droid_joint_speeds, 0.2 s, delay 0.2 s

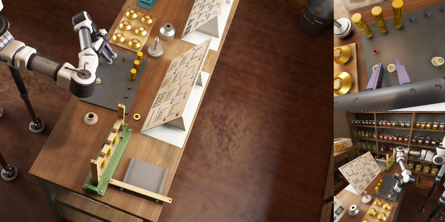R joints 9 89 -104 130 -129 99 122, 572 293 854, 57 -1 -82, -1 -100 0, 30. Torso joints 640. Base. Camera 1015 -739 2404, -6 49 -87, 94 32 12

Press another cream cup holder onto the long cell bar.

[-0.01, -0.06, -0.12, -0.04, -0.12, -0.05, 0.03, 0.73, 0.000, 0.000, 0.000, 0.00]
